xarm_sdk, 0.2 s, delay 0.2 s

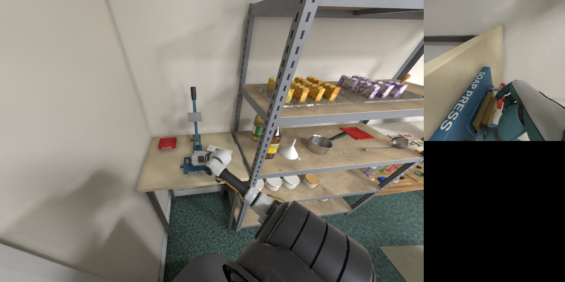R 529 -412 52, 61 -45 -65, 59 81 0, 35, tips 17 13 124, 15 81 126, 6 44 65, -10 41 58, -21 39 53. Base. Head -44 38. Camera 61 -66 657, 56 -54 -63, -69 -72 1
arm.set_servo_cartesian([528.6, -411.5, 52.2, -179.8, 49.4, 144.0])
arm.set_gripper_position(306)
arm.move_thumb(16.5, 13.0, 124.3)
arm.move_index(15.4, 81.2, 125.6)
arm.move_middle(6.4, 43.8, 65.2)
arm.move_ring(-9.6, 40.8, 57.8)
arm.move_little(-21.2, 39.5, 52.8)
base.move(0.0, 0.0, 0.0)
head.move(-43.8, 38.0)

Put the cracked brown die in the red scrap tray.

arm.set_servo_cartesian([514.8, -395.5, 94.9, -179.7, 49.4, 137.9])
arm.set_gripper_position(176)
arm.move_thumb(15.5, 40.0, 119.3)
arm.move_index(17.8, 53.2, 119.6)
arm.move_middle(6.4, 44.8, 63.1)
arm.move_ring(-10.6, 42.0, 56.3)
arm.move_little(-21.1, 40.2, 51.8)
base.move(0.1, 0.0, 0.0)
